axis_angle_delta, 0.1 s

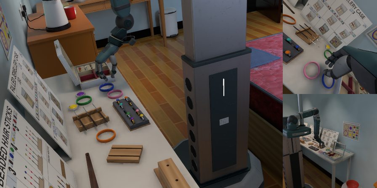R 6 447 83, 0 0 -100, -8 100 0, 16, tips 15 31 124, 24 62 126, 6 62 126. Base. Camera -1185 610 615, 86 -21 -47, -31 -94 -14

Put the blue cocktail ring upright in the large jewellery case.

position: 0.0 0.0 0.0; rotation: -0.07 0.86 0.51 0.2; gripper: 1.6; thumb: 0.0 0.1 0.0; index: 0.0 0.0 0.0; middle: 0.0 0.0 0.0
base: -5.3 0.0 0.0
